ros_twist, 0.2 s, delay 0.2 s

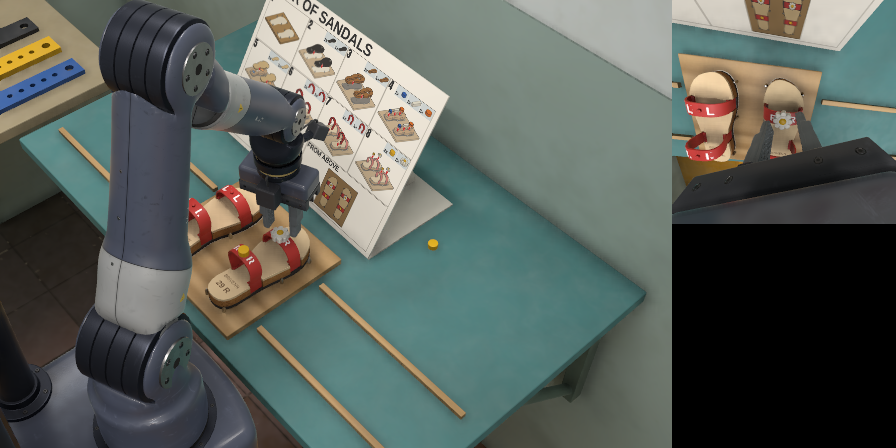R 390 139 98, 0 0 -100, 41 -91 0, 35. Base. Camera -180 -645 1176, 44 50 -75, 76 -65 0

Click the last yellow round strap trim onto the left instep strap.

twist: {linear: {x: 0.176, y: -0.188, z: -0.034}, angular: {x: 0.12, y: -0.14, z: 1.25}}
gripper: {position: 0.027}
cmd_vel: {linear: {x: 0.000, y: 0.000}, angular: {z: 0.00}}
